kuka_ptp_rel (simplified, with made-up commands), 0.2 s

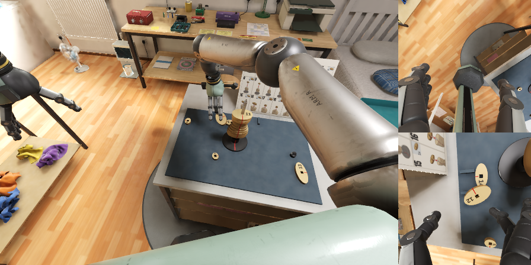R joints 93 6 -123 42 -74 11 -31, 694 -220 117, 12 -25 -96, -92 33 -20, 94, tips 0 -56 145, 23 102 129, 0 56 147, -23 102 129. L joints 139 46 -135 101 -79 31 -112, 496 345 330, 1 0 -100, 40 -91 0, 126, tips 0 76 145, 23 -74 147, 0 -74 147, -23 -74 147. Torso joints 734. Base. Camera 99 -13 677, 60 -11 -79, -19 -98 0

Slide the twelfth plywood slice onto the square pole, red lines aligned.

R: PTP_REL {A1 -0.79, A2 -0.12, A3 0.81, A4 -1.24, A5 -0.21, A6 -0.09, A7 14.83}
R: GRIP(97.5)
L: PTP_REL {A1 0.00, A2 0.06, A3 -0.02, A4 0.07, A5 0.04, A6 -0.05, A7 0.03}
